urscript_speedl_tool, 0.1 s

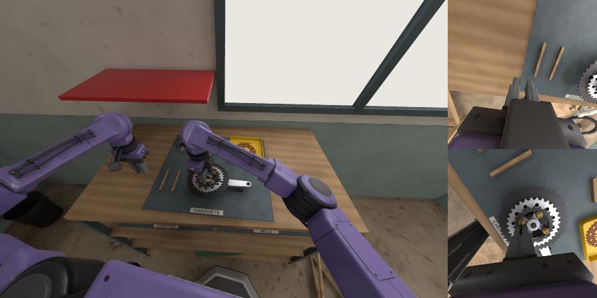R -81 483 325, 0 100 0, 33 0 94, 4. L -320 474 348, 0 100 0, 100 0 -9, 16. Base. Head 13 46. Camera 597, 0 72 70, 100 0 0

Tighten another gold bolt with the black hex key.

speedl(in_tool([0.006, -0.001, 0.007, 0.00, 0.00, 0.00]), a=5) # right
rq_move(255) # right
speedl(in_tool([0.000, 0.000, 0.000, 0.00, 0.00, 0.00]), a=5) # left
rq_move(212) # left
set_base([0.000, 0.000, 0.00])
set_head([0.00, 0.00])
